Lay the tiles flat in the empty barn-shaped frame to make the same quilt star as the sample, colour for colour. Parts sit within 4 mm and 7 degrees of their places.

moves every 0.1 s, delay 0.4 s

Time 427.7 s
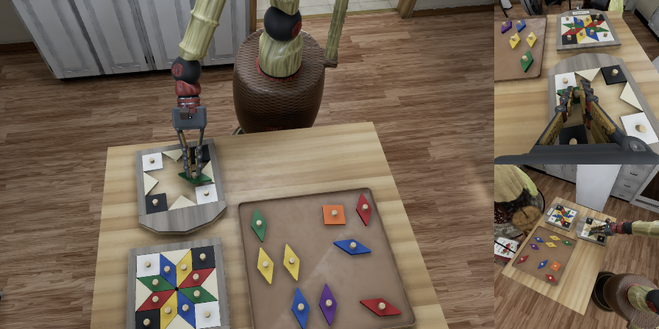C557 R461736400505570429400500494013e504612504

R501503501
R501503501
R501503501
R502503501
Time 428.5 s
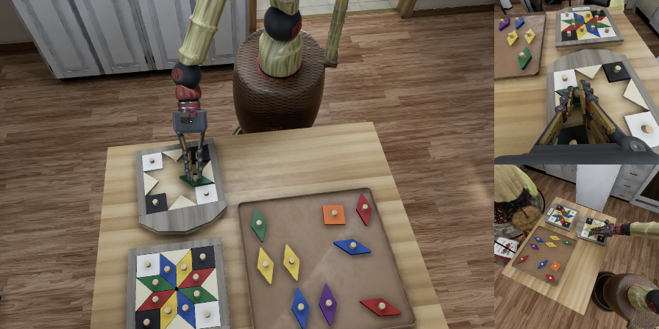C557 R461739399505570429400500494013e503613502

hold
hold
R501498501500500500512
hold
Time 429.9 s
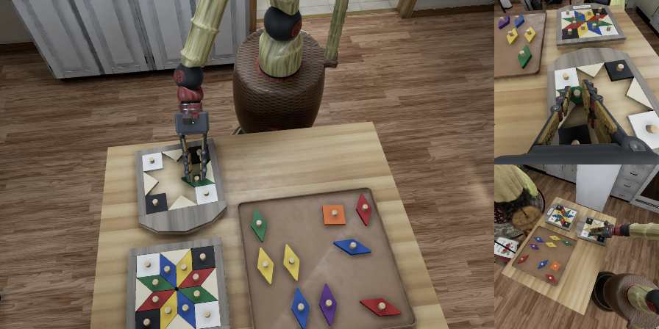C557 R462741400505570429400500494025e503614502

R540473482495495500500e517492506
R555477476493493499500e518496503
R563483472493492499500e518501498
R565487471494492499500e515502493
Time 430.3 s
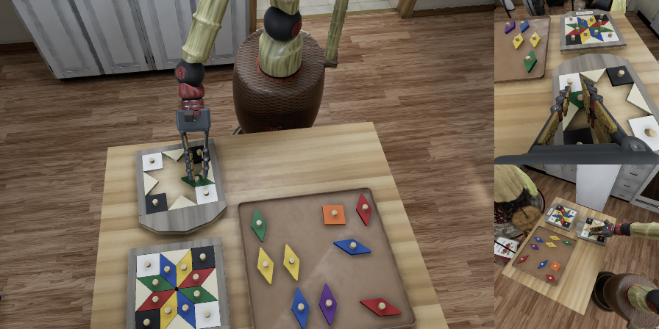C557 R465735398506569428400500492025e505612504

R565492471495492499500
R565497471496491498500
R565499471498491498500
R565501471499491499500
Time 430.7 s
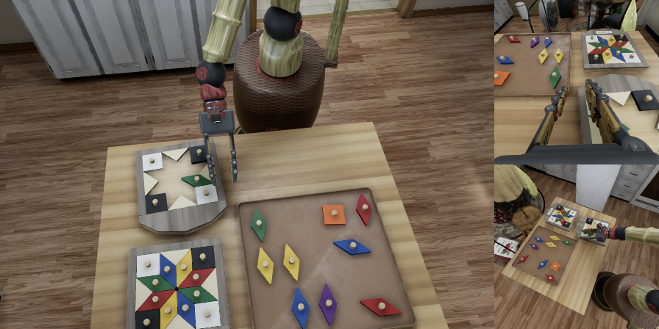C557 R486727388513563423401499483040e513610506

R565503471500492500500
R564505472501492500500
R564506471502491501500
R564507471504491501500
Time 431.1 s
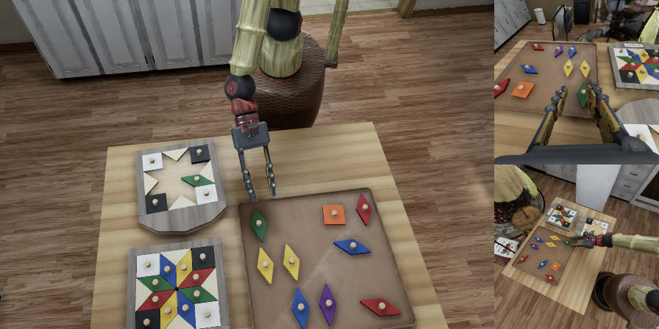C557 R512726375522560423404500472040e518611501

R563510472505492501500
R561511473505493502500
R553512477504494502500
R543510481504495502500
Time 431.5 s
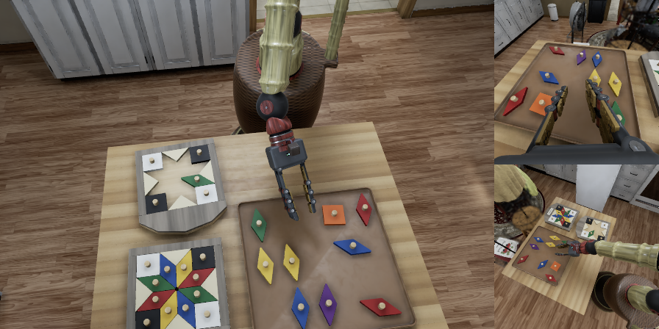C557 R542729362530563429408500460040e526614488

R529509487503496501500
R519506491
R511505495500499500500
R506503498500499500500
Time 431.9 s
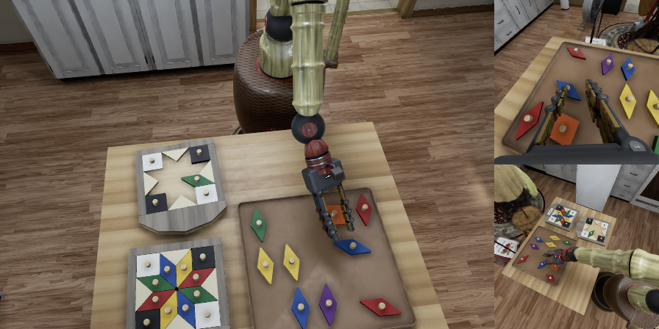C557 R562734353534568435411500454040e532617478

R502501500
hold
R499498501
hold
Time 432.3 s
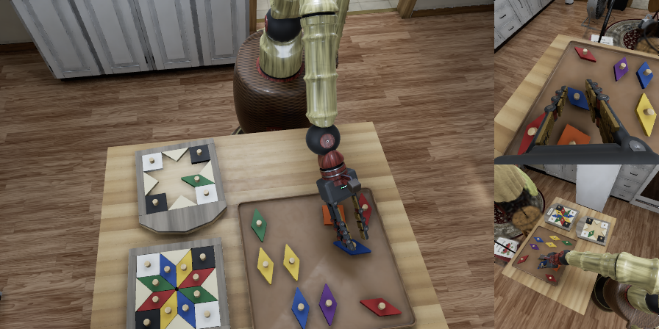C557 R570738349535570438413500451040e536620471

hold
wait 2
R498498502
hold
hold
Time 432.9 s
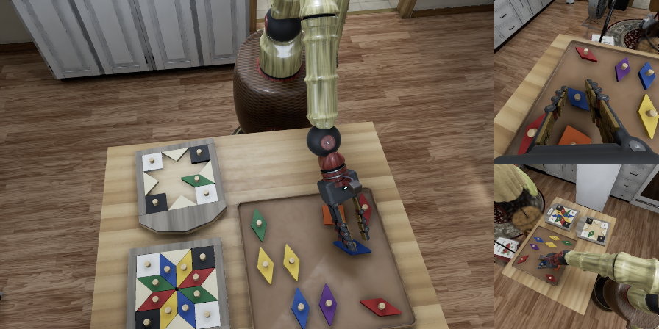C557 R570738349535570438413500451040e536620471

hold
R499504501500500500483
R498509501
R498512501
R499509501
R499506502
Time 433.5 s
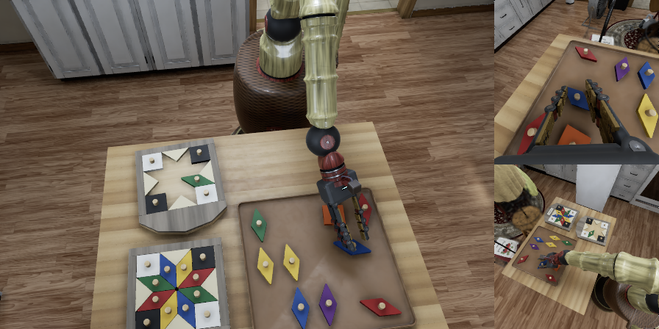C557 R569738349535570438413500451040e536620471

R500502501
hold
hold
R499499502
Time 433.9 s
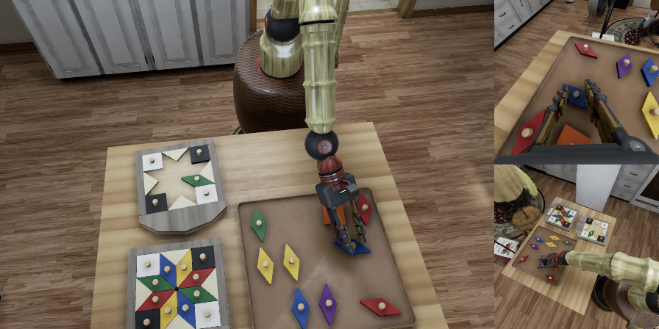C557 R569742349535571438413500451031e536623469

R499499502500500500477
hold
hold
hold
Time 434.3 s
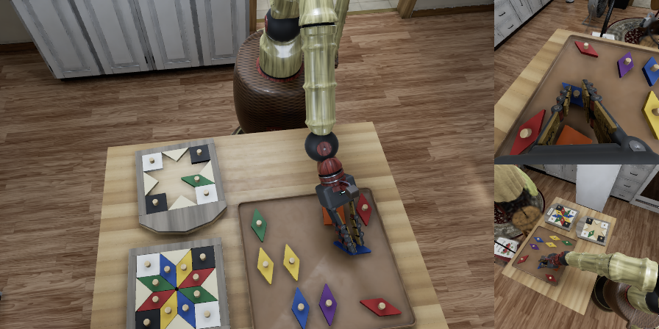C557 R569743349535570438413500451023e536623469

hold
hold
hold
hold
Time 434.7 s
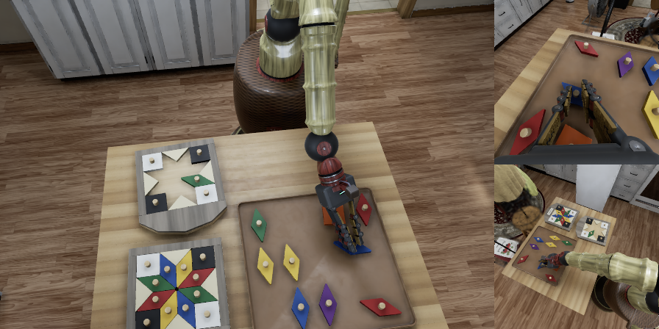C557 R569743349535571438413500451018e536623469

hold
hold
hold
hold
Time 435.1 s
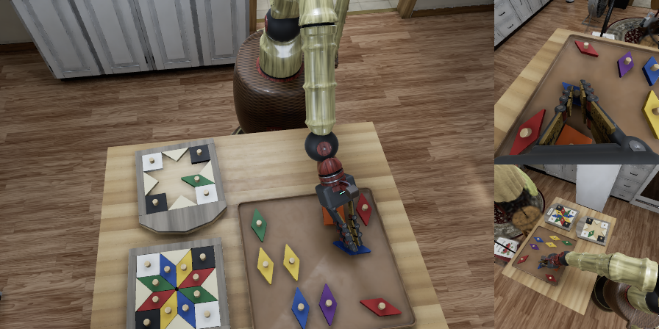C557 R569744349535571438413500451013e536623468

R498492502
R495484503500501500500
R486475505499503499500
R476471510498505499500
R459471516497507498500
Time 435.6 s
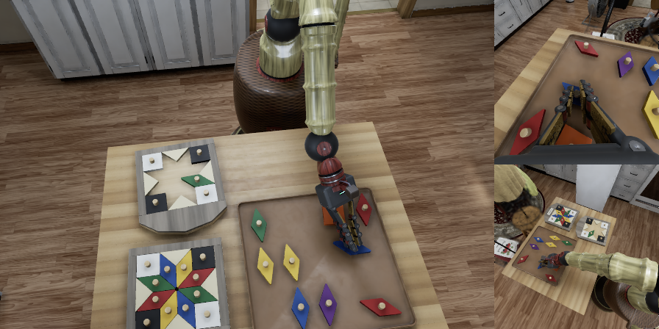C557 R569744349535571438413500451013e536623468

R444473521496509498500
R435480524496511498500
R432486525496512499500
R432491525497513500500
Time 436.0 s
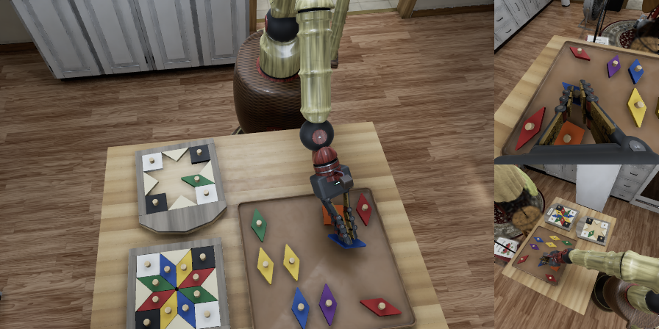C557 R563734351533569435411500455013e534619474

R432494526498513500500
R432496526499513500500
R431498525500513500500
R430500525501513501500
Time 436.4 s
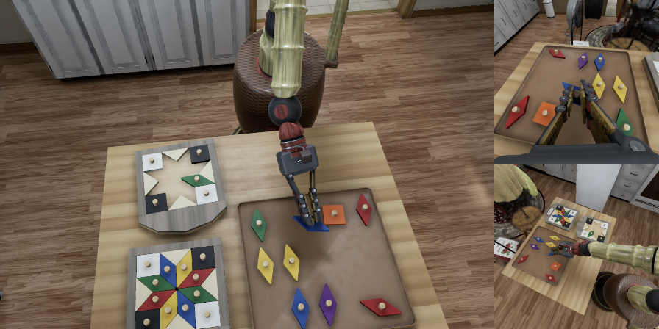C557 R537727361524564427405500469013e526614489

R430502525502513501500
R430504526502513501500
R431504526503513501500
R431506526504513501500
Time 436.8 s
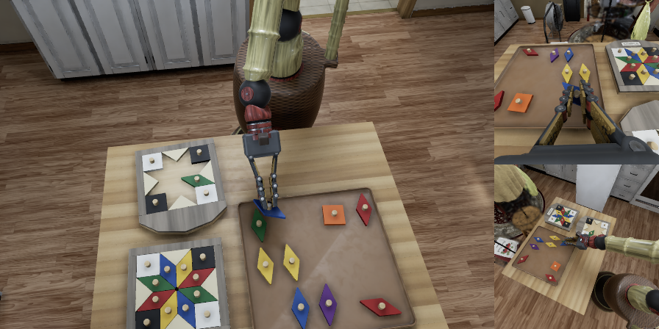C557 R507726372510563423401501488013e520612501

R433508525504513500500
R441510522504511500500
R453509518504509500500
R466508513504507501500
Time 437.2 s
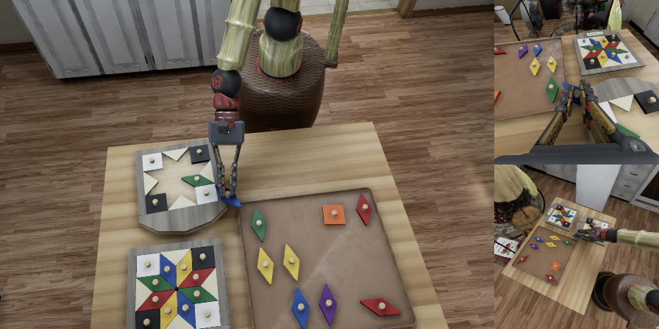C557 R479728382497566425400500505013e515611504

R477507509503505501500
R487506505
R494504503500502500500
R498502502500501500500
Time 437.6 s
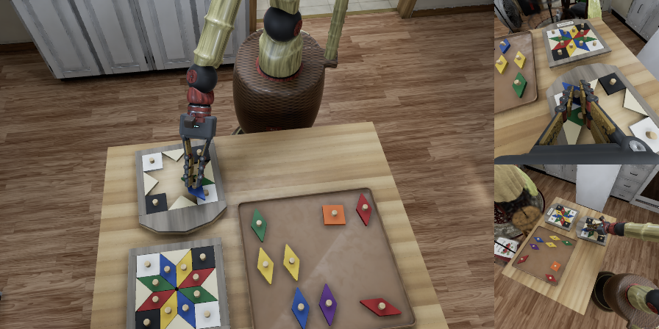C557 R459732390488569429401500517013e509611502

R500499501
hold
hold
R501499501
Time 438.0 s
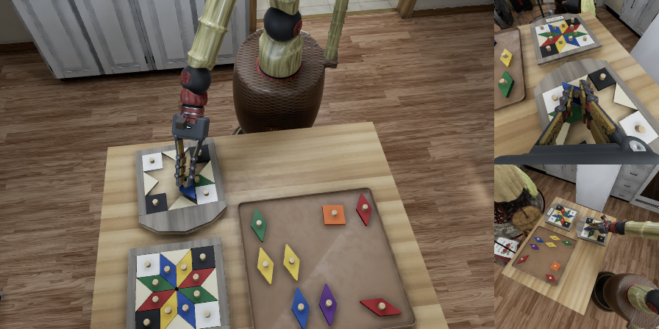C557 R455735391486570430402500520013e507612501

R501501501
R502505500e498504493
R502507500e496504493
R502506500e496504493
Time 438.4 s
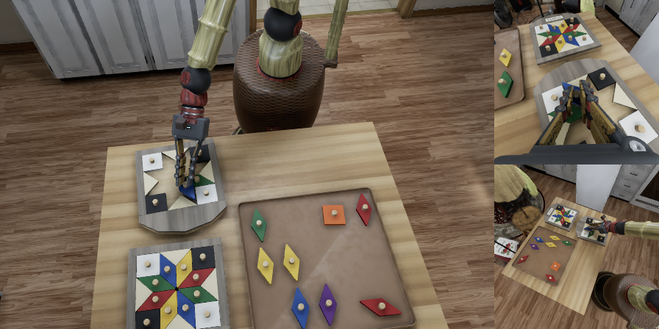C557 R455734391486571431402500520013e507612501

R501503501
hold
hold
hold
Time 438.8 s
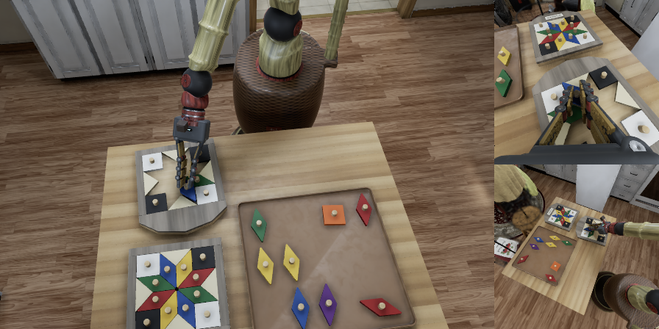C557 R456737391486570430402500520013e506613499

hold
hold
hold
R502498501
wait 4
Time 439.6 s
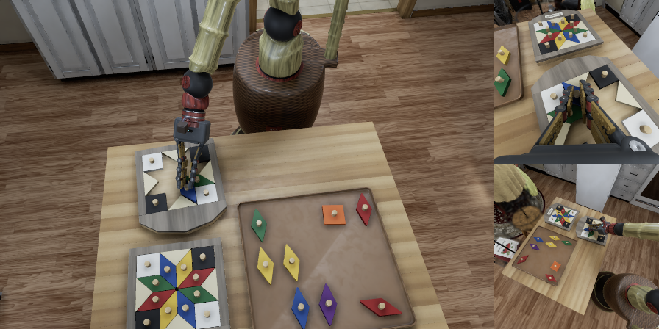C557 R456738391486570430402500520013e506613499

R500498501
hold
hold
R500499501
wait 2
R500498501
hold
R499498501
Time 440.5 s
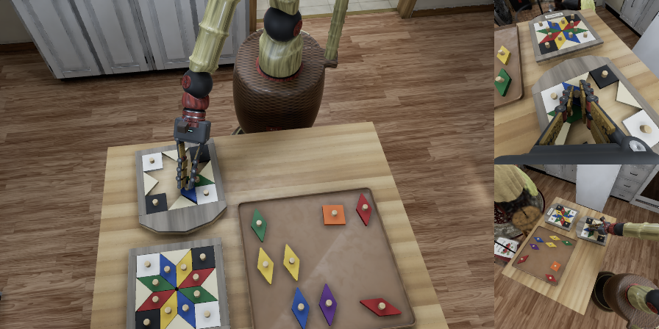C557 R456738391486570430402500520013e506613499

R500499501
R500500501
R501501501
R501502501
R501503501
R501503501
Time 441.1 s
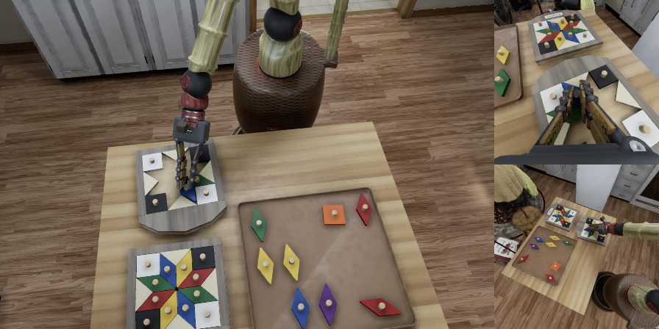C557 R456738391486571431402500520013e506614499

R501502501
R501502501
R502501500499501501500
hold
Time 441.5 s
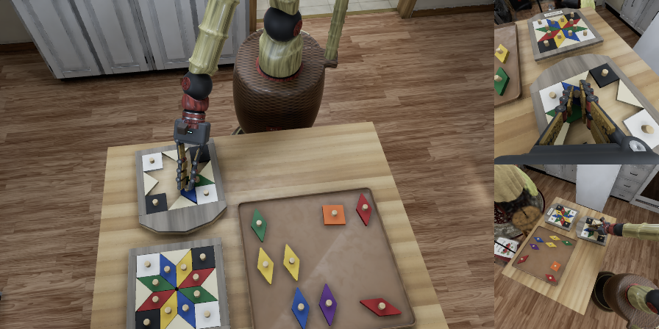C557 R456740391486571431402500520013e506614499

hold
hold
hold
R501499501500500500512
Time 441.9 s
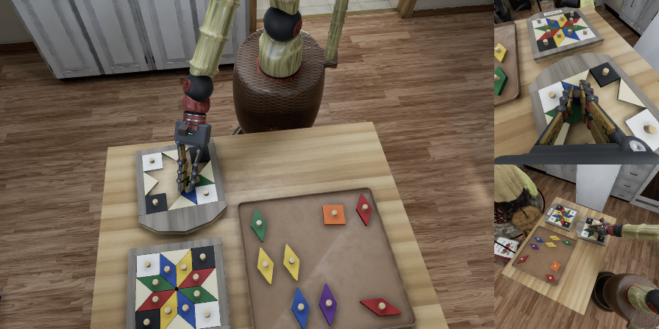C557 R456741391485570430402499521013e506616498

hold
hold
hold
hold
hold
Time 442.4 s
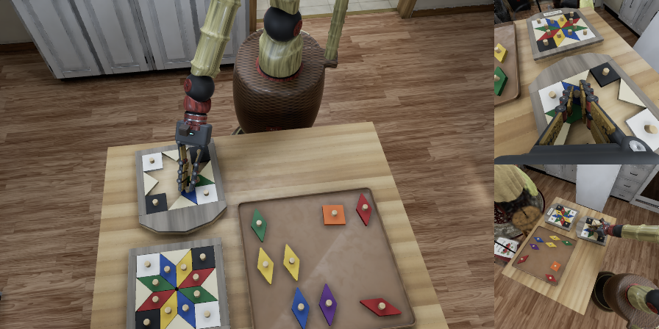C557 R456741391485570430402499521013e506616499

hold
hold
R501492499
R503485497499499500515
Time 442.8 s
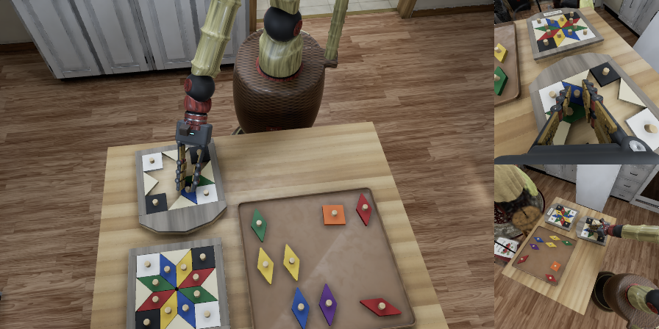C557 R456741391485570430402499521025e506616499

R510476491497497500500
R520474483494495501500
R533474468492493501500
R544479458491490501500
R550487451492488500500
R551494450494488500500
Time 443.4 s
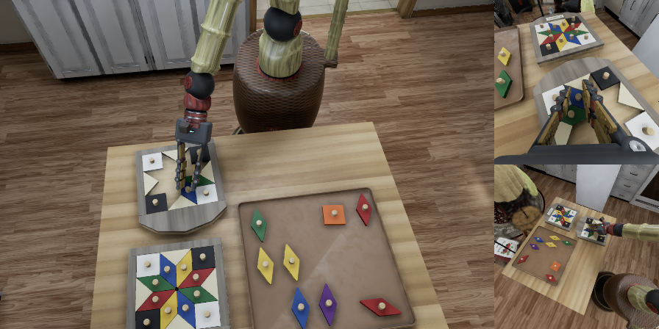C557 R458736389486569429402499519025e508614500

R552500450497488500500
R552503451501488500500
R551507451505489500500
R549510452507489500500
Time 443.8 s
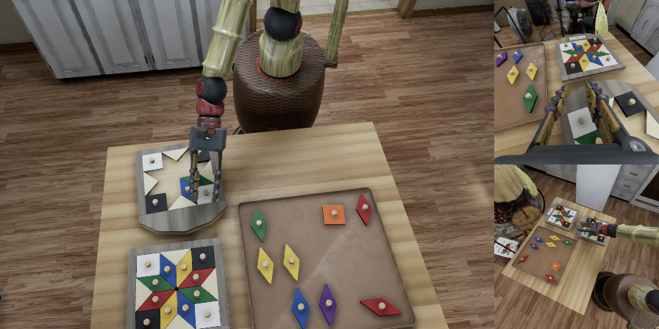C557 R473728373494561421400499507040e511616497

R543512459508491501500
R534512468507493501500
R523510478505496501500
R516509486503497500500
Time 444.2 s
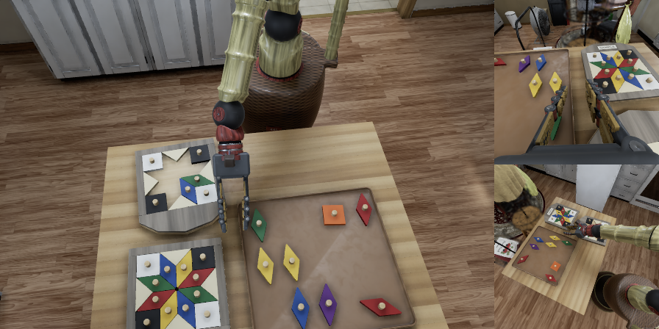C557 R496731350508563422401500490040e514620479

R509505492
R504503496
R501501499
hold
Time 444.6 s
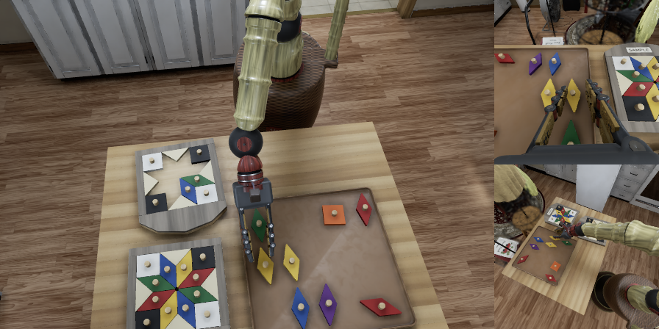C557 R508736338513570429402499481040e515622468

hold
hold
hold
hold
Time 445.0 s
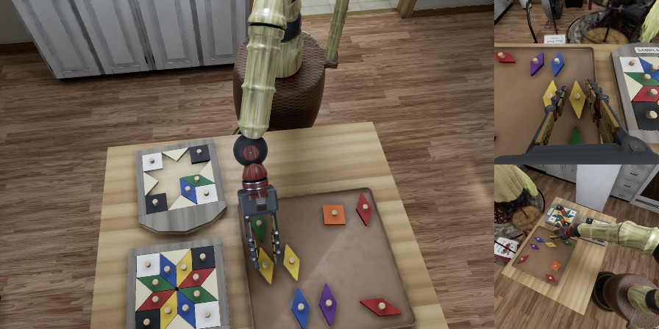C557 R511738336514570430402500480040e516624465

R499498502
R498498502
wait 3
R500504501500500500483
R500509501
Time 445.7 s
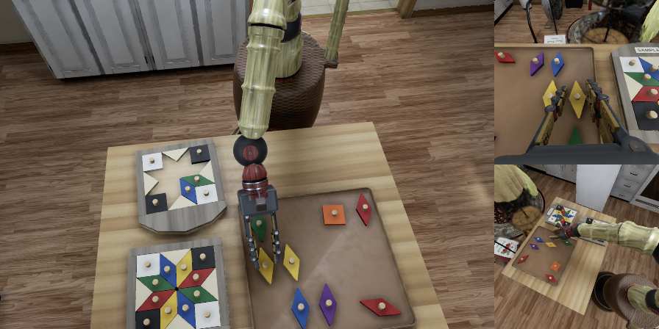C557 R511738336514570430402500480040e516624465

R499512501
R499510501
R499506501500500500500
R500503502
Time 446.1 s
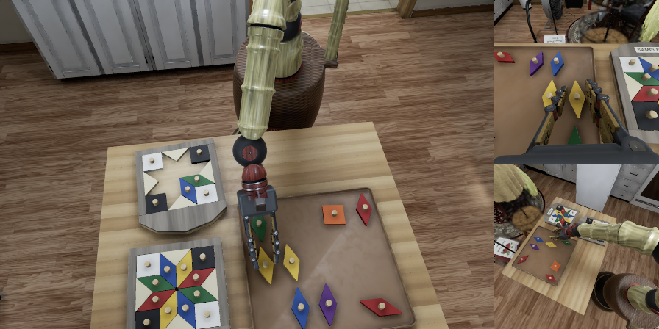C557 R511739336514570430402500480040e516624465

hold
hold
hold
R500499501500500500477
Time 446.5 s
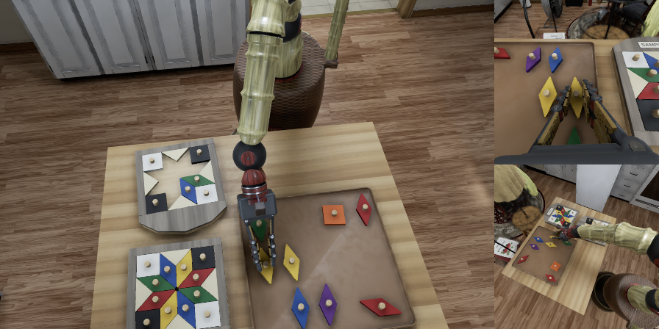C557 R511743336514571431402500480023e515626463

hold
hold
hold
hold
hold
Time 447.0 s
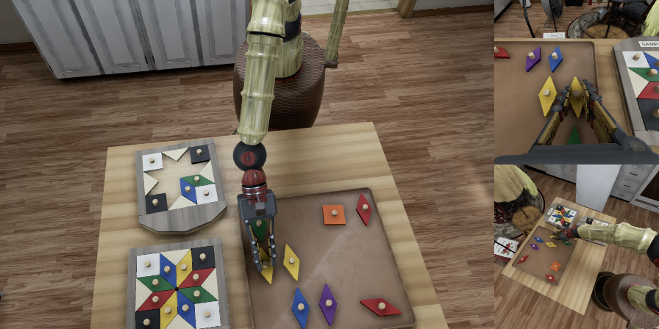C557 R511743336514571431402500480023e515627463

hold
hold
hold
hold
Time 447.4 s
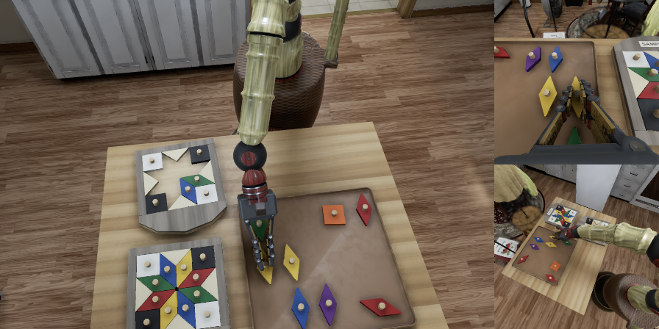C557 R511744336514571431402500480014e515627463

hold
hold
R498492502
R496485503
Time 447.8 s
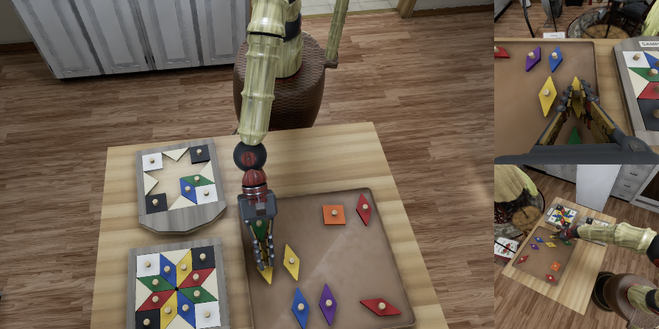C557 R511744336514571431402500480013e515627463

R491476508498501499500
R483472515497503499500
R470470526495506499500
R458472534494508499500
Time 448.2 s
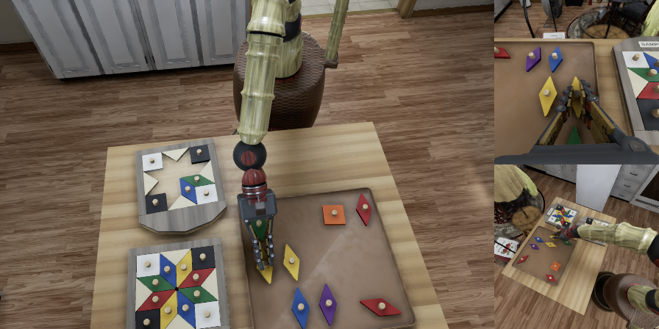C557 R510742336514571431402500480013e515626463

R450481541494509499500
R448487542496509500500
R448493542498510500500
R448496542499510500500
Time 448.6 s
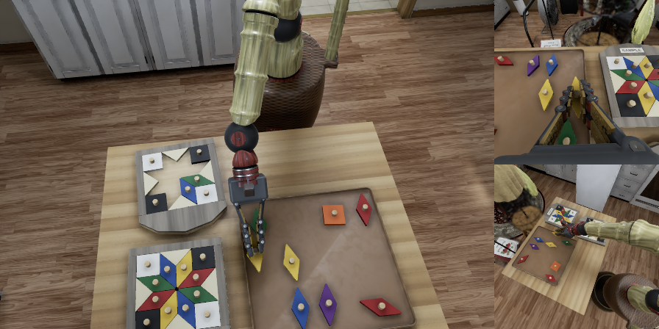C557 R502732343511567426401500486013e514620472

R448500542501510500500
R448502543502510501500
R447504542504510501500
R449507542505510500500
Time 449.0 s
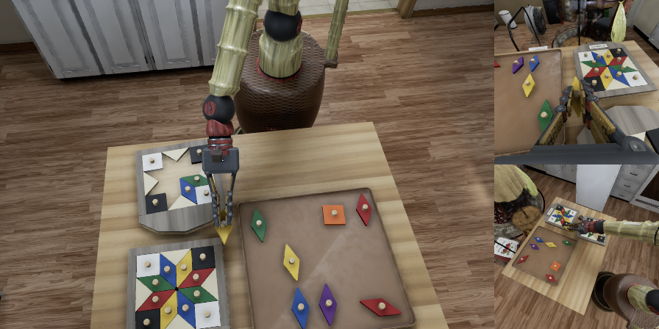C557 R481727360502562422400501498013e511616487

R456509536506509499500
R465510529506508499500
R475510520505506500500
R484508514504504500500
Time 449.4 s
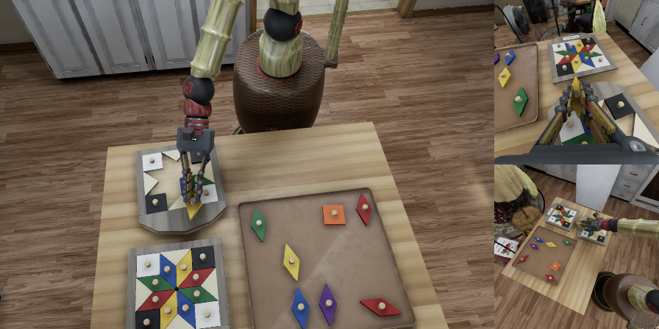C557 R460728377491564424401500511013e507614496

R492507509
R497504505
R499501502
hold
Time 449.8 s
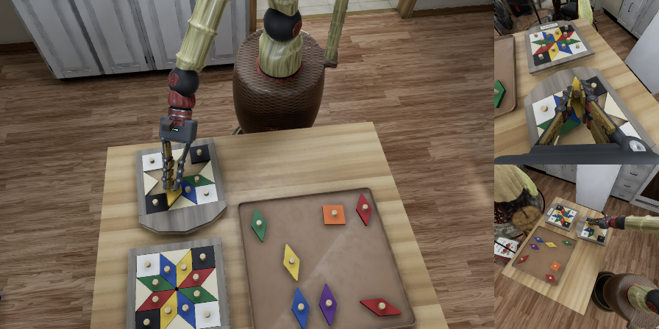C557 R446733388485570430402500521013e503613498

hold
hold
hold
hold
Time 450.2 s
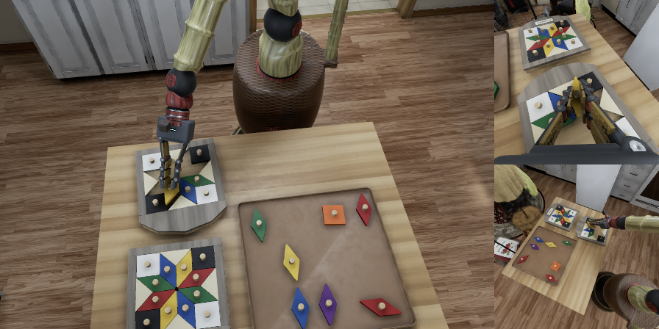C557 R445734389485570431402500522013e502613497

R503498500
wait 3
R501503501500500501500
R502507501
R502508501
R501504500
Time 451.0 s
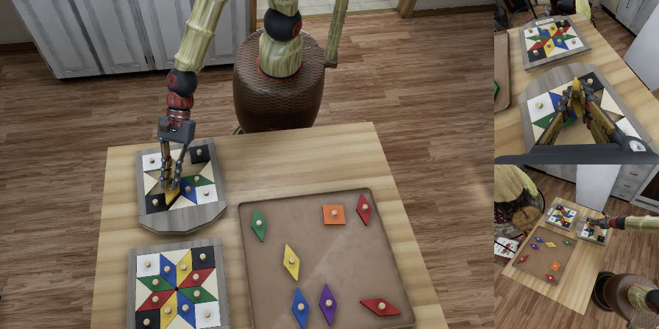C557 R446734389485570431402500522013e502613497

hold
R501500501
hold
hold
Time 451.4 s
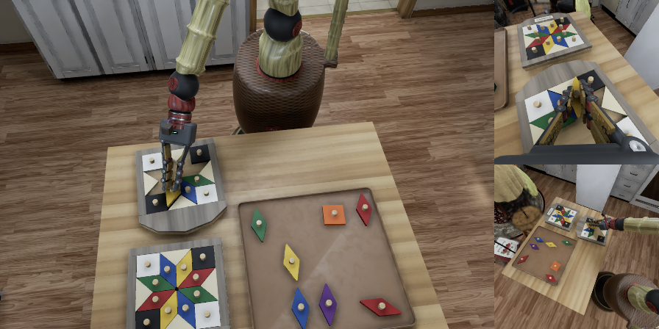C557 R446738389484570431402499522013e502615496

hold
hold
hold
R500499501
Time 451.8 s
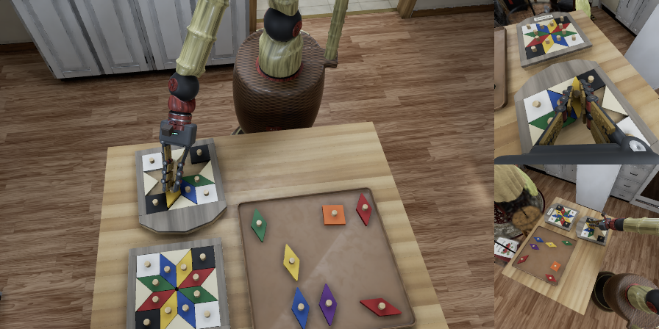C557 R446738389484570431402499522013e501615496

R500501501
R501502501
R501503501
R501502500500500500500
R501503500
R502502500
R502501500
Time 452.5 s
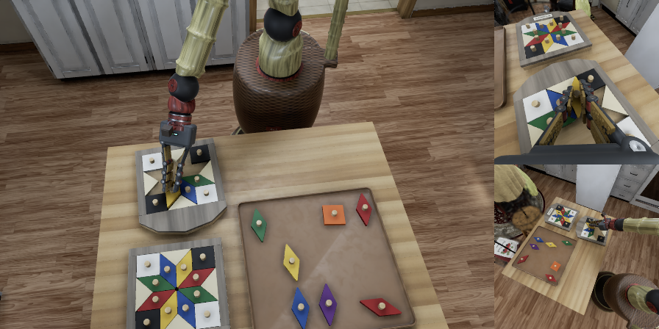C557 R446739389484570431402500522013e501616496

hold
hold
hold
R501499501500500500512
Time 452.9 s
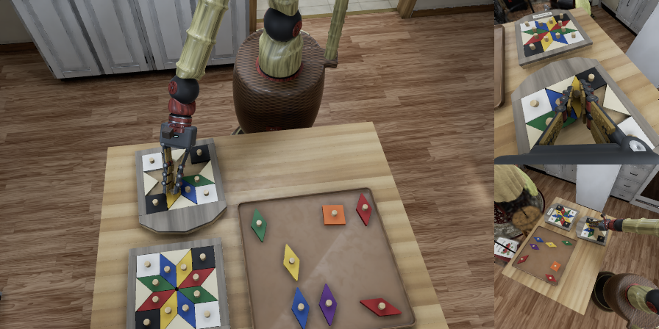C557 R446741389484571431402500522013e501617495

hold
hold
hold
hold
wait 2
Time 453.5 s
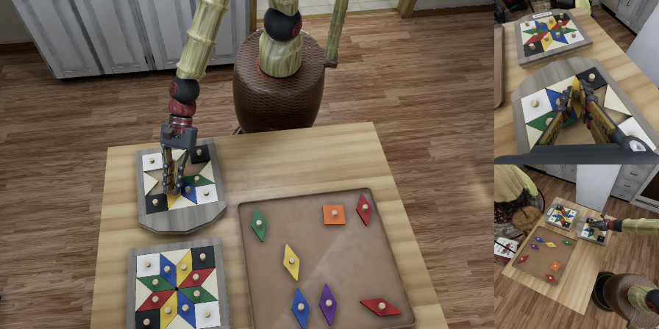C557 R446741388484571431402500522013e501617495

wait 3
R502492500
R505485500499499500515
R515476499498497500500
R527472499497495501500
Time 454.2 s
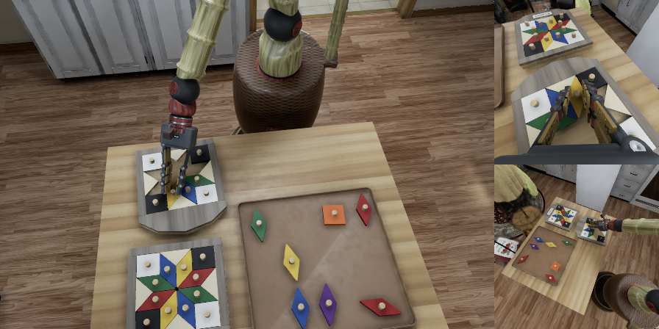C557 R446741388484571431402500522025e501617495

R546471497495492501500
R561476496494489501500e523491517
R570482495494487500500
R572487494495486500500
